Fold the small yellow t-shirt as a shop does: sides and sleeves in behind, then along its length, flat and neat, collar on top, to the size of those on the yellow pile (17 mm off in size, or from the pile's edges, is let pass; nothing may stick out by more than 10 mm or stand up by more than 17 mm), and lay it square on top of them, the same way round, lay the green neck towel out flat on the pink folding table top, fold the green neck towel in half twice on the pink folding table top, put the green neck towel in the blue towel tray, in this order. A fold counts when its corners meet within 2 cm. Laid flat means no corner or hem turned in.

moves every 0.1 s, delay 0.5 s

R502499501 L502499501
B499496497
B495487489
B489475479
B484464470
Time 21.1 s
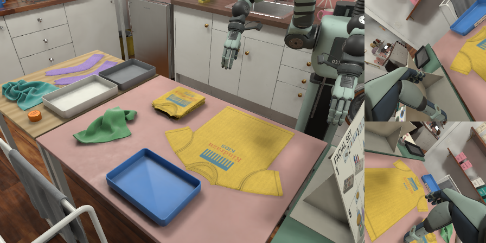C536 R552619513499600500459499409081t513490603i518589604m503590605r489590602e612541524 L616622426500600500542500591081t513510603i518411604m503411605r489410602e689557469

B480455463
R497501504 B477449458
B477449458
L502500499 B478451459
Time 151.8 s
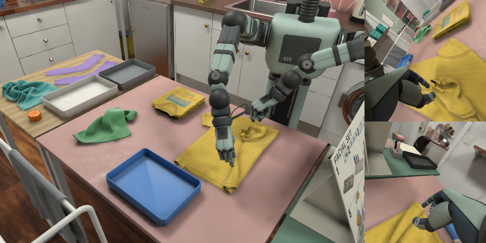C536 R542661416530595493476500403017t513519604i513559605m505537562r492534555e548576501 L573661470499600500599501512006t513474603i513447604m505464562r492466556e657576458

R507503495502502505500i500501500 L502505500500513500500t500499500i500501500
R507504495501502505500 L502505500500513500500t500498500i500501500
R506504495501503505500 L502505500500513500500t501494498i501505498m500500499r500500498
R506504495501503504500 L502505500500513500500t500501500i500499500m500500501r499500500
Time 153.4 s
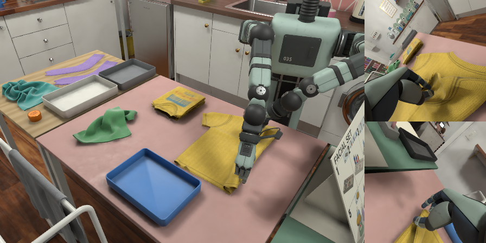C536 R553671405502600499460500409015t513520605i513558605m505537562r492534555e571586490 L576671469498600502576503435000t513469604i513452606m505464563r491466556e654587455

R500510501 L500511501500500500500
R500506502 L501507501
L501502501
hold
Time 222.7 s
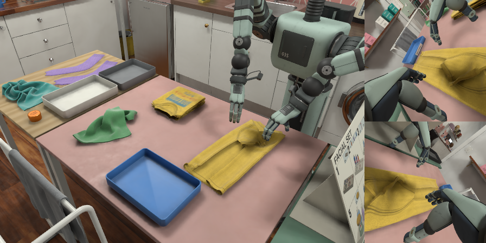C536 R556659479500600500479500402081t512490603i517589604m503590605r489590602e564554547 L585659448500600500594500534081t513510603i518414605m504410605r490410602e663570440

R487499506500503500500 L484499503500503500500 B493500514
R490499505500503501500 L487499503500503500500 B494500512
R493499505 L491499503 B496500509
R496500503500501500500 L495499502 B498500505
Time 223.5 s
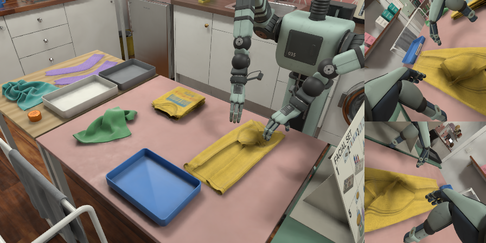C536 R556659479500600500479500402081t512490603i517589604m503590605r489590602e565554547 L586659448500600500594500534081t513510603i518414605m504410605r490410602e666570447

hold
hold
hold
R504500503500502500500t500502501i500497501m500497500r500498500 L503499505t500498501i500499500m500503500r500503500
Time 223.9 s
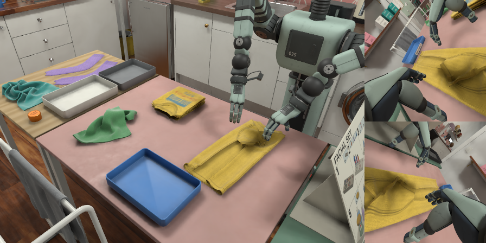C536 R556659479500600500479500402081t512490603i517589604m503590605r489590602e565555547 L586659448500600501594500535081t513510603i518414605m504410605r490410602e666570448

R508500505500503500500t500506502i500494502m500498500 L506499509t500495501i499500500m500502500
R511499506500504500500t500505501m500495500r500495500 L509500511500499500500i500502500m500505500r500506500
R511499507500504500500t500506501i500495501m500495500r500495500 L509500512t500495501i500504500m500504500r500506500
R512500507499505500500t500505500i500495500m500495500r500495500 L509501513500499500500m500504500r500506500
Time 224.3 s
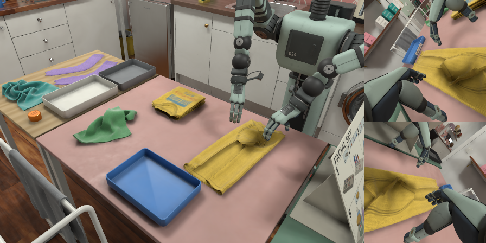C536 R556659479500600500479500402081t512490603i517589604m503590605r489590602e565554547 L586658448500600500594500535081t513510603i518414605m504410605r490410602e666570448

R512501507500505500500t500504500m500495500r500495500 L509501513499499500500t500496501i500504500m500505500r500506500
R512502508500505500500t500504500i500497500m500495500r500495500 L509502513499499500500t500494500i500505500m500505500r500506500
R513502508500504500500t500504500i500496500m500494500r500495500 L509502514t500492500m500506500r500506500
R513502508500504500500t500504500m500495500r500495500 L509502514500499500500t500493499i500504500m500505500r500506500
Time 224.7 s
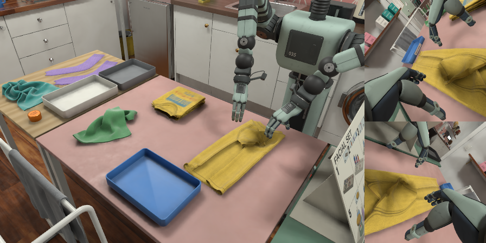C536 R560659481500600501474500403078t512495605i517584606m503586605r490586602e567553546 L588659451500600501593500536079t512507604i517416606m504414605r490414602e667569448

R512503508500504500500t500504500i501495500m500495500r500495500 L509503514t500494499i500504500m500506500r500506500
R512503508500503500500t500504500m500495500r500495500 L508504513t500499499i500504500r500505500
R512504508500502500500t500504500i500496500m500495500r500495500 L507504512t500497500i500504500m500505500r500505500
R511504508t500504500i500496500m500495500r500495500 L507504512t500496500i500504500m500505500r500504500
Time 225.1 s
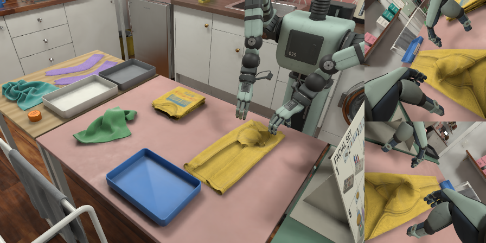C536 R565660484500600500467500406067t513500605i517579606m503580605r490580602e571552545 L592660457500600500593500537067t512500606i517421605m504420605r490422602e667568449

R510505507t500504500i500496500m500495500r500495500 L506505511i500504500m500505500r500505500
R509506507t500504500i500496500m500495500r500495500 L505507511t500496500i500505500m499505500
R509508507t500504500i500496500m500495500r500495500 L505509510t500496500i500505500m499505500r499503500
R508510506t500504500i500496500m500495500r500496500 L504510509t500496500i500505500m500505500
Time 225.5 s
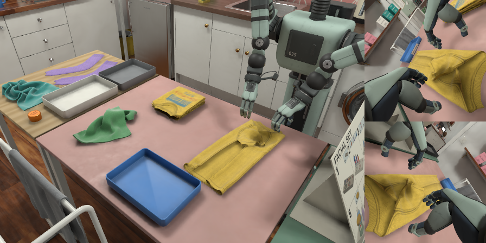C536 R570661487500600500462500407057t513504605i518574606m503574605r490574602e576551543 L596661462500600500593500538056t513494605i517426605m504426605r490429602e666567449

R508512505t500504500i500495500m500496500r500497500 L504511508t500496500i500505500m500504500r500502500
R507512505t500504500i500496500r500498500 L503511507t500499500i500501500m500501500
R506511505t500504500i500496500m500498500r500498500 L503511506t501492499i500505499m500503499r500502500e494511496
R504510505e497510492 L502510506t500499500i500502500m500501500r500501500e494512495
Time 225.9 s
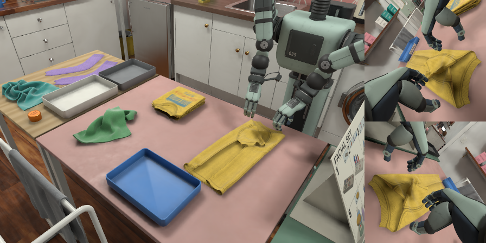C536 R575665490500600500462500408046t513509605i518569606m503567605r490567602e579552540 L599665467500600500593500538044t513489605i517432605m503432605r490434602e663568450

R504509504t501512498i500492499m500496499e493509494 L501508505t500497500i500502500m500502500e495509497
Rt500501500i500499500m500499500e494506496 L501504503t500501500e497504500
Ri500501500m500501500 L501501502
Ri500504500
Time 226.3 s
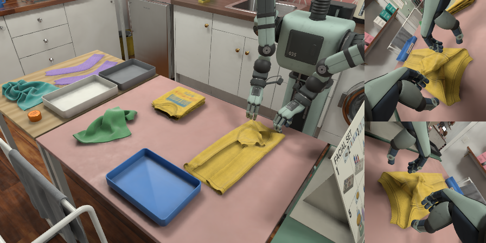C536 R578669491500600500462500407038t513513605i518564606m504563605r490564602e580554537 L600669470500600500593500538038t513486605i517436605m503436605r490436602e660570449

hold
R500501501 L500500501m500499500
R500504501499501500500e494506497 L500504501500500501500
R500507502498501501500e491510496 L500508501
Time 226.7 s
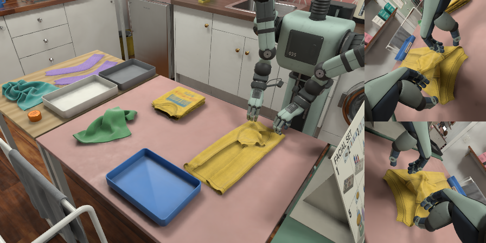C536 R579672492500600500462500407028t513519604i518559605m504561605r490563602e578557534 L600672471500600500593500538033t513483604i517438605m503438605r490436602e658573448

R500510502498500501500e489513495 L500510501499499502500
R500511502498500501500e490514494 L501511501
R499510502e493513493 L501510502500500502500
R500509502499500501500 L501508502
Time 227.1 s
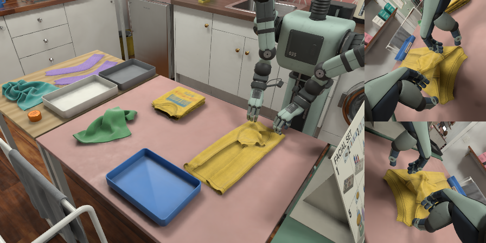C536 R579673492500600500462500408034t512516605i518563605m504563605r490563602e577558534 L600673471500600500593500538033t513484604i517438605m503437605r490436602e658574448

L500504501
L500501501499500500500
hold
hold
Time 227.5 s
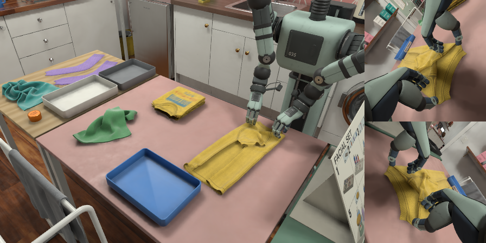C536 R579678493499600497461497408034t512516605i518563605m504563605r490563602e574564531 L600678471497600499592503538034t513484604i517438605m503437605r490436602e657579446

hold
hold
hold
L499499501
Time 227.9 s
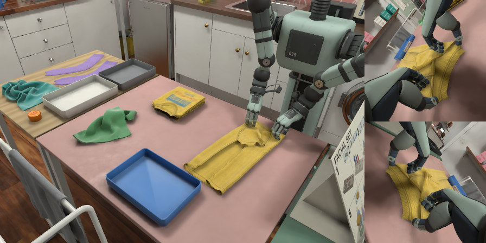C536 R579679493498600497461496408034t512516605i518563605m504563605r490563602e574565530 L600679471497600499592503538034t513484604i517438605m503437605r490436602e657580445

hold
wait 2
R500501501 L500501501
R500503501 L501503501
R501504501 L501504501
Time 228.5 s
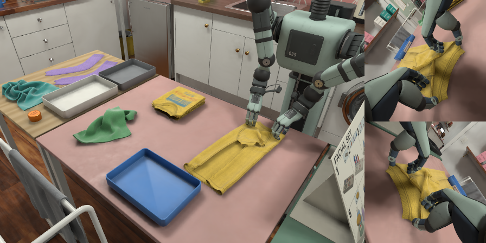C536 R579679493498600497461496408034t512516605i518563605m504563605r490563602e574565530 L600679471497600499592503538034t513484604i517438605m503437605r490436602e656580446

R501503501 L500503501
L500502501
Li500499500
hold
hold
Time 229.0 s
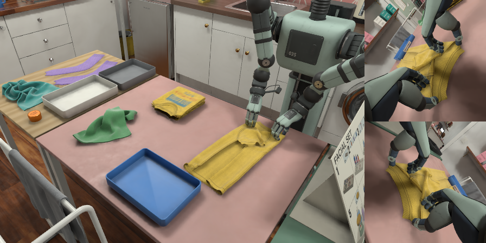C536 R579680493498600497461496408034t512516605i518563605m503563605r490563602e574566529 L600680471497600499592504538034t513484604i517438605m503437605r490436602e656581445

R500501501t500502500r500498500 Lt500499500i501500500r500503500
Rt501509499i500497500m500498500r500495500 Lt500491499i500505500m500502500r500506500
Rt501516497i500493499m500496499 Lt501482496i500509498m500505499
Rt501518495i500490498m500495499r500496500 Lt502478494i499513497m500507498r500505500
R500501501t501517495i500489498m500494499r500496500 Lt502483494i500511497m500507498r500504500
Rt501507498i500494499r500496500 L500500501t500494498i500506499m500504499r500505500
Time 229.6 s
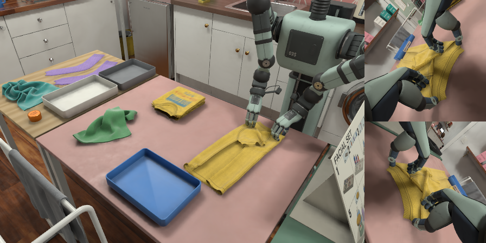C536 R579680493498600497461496408034t512516605i518563605m503563605r490563602e574566529 L600681471496600498592504538033t513484604i517438605m503437605r490436602e656582445

Rt500504499i500495499m500496500 Lt499500501m500503500
R501500501t500499501i500498500r500497500 Lt499504503i500500501m500501501r500504500
R500501500t499497502r500497500 L500500501i500500501m500501501
Rt499496502i500501501r500497500 Lt499503502m500501501r500503500
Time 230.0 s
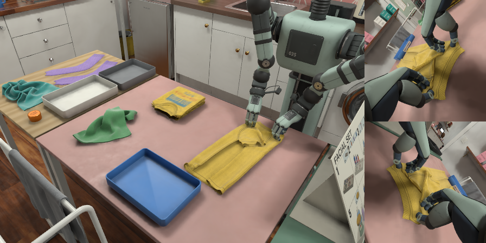C536 R578681493498600497461496408009t514534601i518554604m504558604r490557602e574566529 L600681471497600498592504538005t515464600i517449603m503444603r490443602e656582445

Rt499495502m500500501r500497500 L499500501t499503501r500503500
Lt499503501i500499501
Lt499503501i500498501r500500501
R500501500t500501500m500499500r500499500 Lt499505502m500500501r500497500
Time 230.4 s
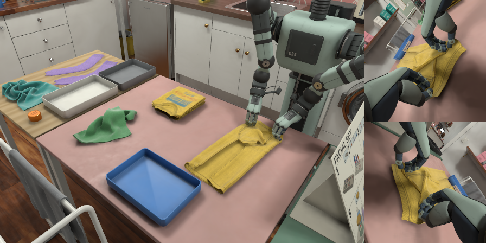C536 R578681492498600497461496408004t514536601i518551603m504554604r490553602e574567529 L600681471497600499592504538006t514467602i517450604m503446604r490448602e656582445

Rt501507498i500497500m500498500 L499501500t500501501m500499501r500498500
Rt502514494i499493498m500496499 Lt500494499i500502500m500501500r500502500
Rm500496499r500499500 Lt501488496i500505499m500503499
R500501501t501510496i500493498m500496499r500498500 Lt501487495r500503500
Rt501510496 Lt501487495i500507498m500504499r500502500
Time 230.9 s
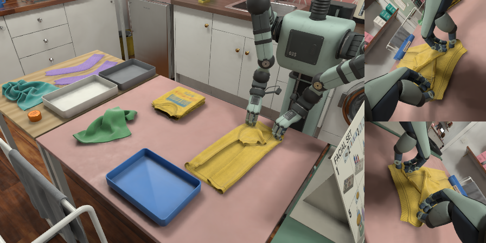C536 R578681492498600497461496408008t513532603i518551604m504553604r490550602e573567529 L600681471497600499592504538009t513470603i517450604m503446604r490450602e656582445

Rt501511495i500492497m500497499 Lt501488495i500507497m500504499
R500501500t502511495i499491497r500498500 L500501501t501487494i500509497r500501500
Rm500497500 Lt501486494i499510496m500503499r500502500
Rt501508497
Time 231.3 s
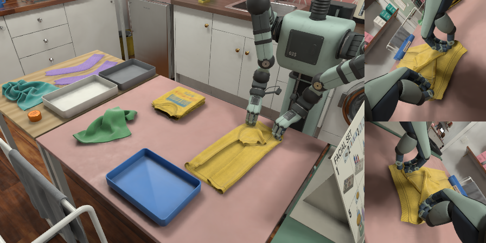C536 R578681492498600497461496408000t514538601i517549604m504550603r490550602e573567529 L599681471497600499592504538003t514466603i517452604m503448604r490451602e656582445

L499501501m500503499
R499501500t502509496i500492497m500497499r500499500 L499501500t502486493i500511496
Rm500496499r500498500 Lr500501500
Rt502509496i499491497
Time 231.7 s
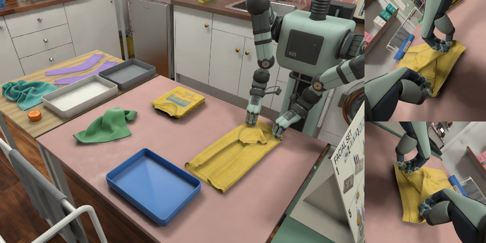C536 R578681492498600497461496408000t513542600i517547604m503548603r490547602e573567529 L599681471497600499592504538000t514463602i518452604m503451603r490453602e656582445

hold
Rt502510496
Ri500491496m501496498r500499500
R500501501 Lt501485494
R500498501t502511495i500490496m501495498 L500498501
